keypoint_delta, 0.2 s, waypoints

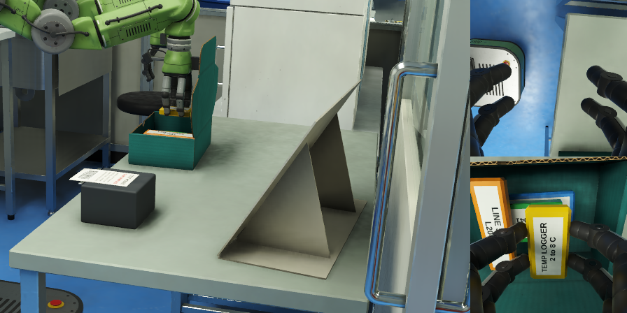R -121 434 1851, 0 100 0, 15 0 99, 35, tips 18 -26 146, 18 26 146, -18 25 146, -18 -26 146. L -182 424 2202, 0 100 0, 99 0 -14, 71, tips 18 43 146, 18 -43 147, -18 -43 147, -18 43 147. Base. Camera 1342, 2 29 96, 100 -6 0

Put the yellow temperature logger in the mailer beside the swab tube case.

R500536501501501514497501485t500508498i500488497m500489497r500512497 L500500500504499499495500500t500500500i500500500m500500500r500500500 B500500500
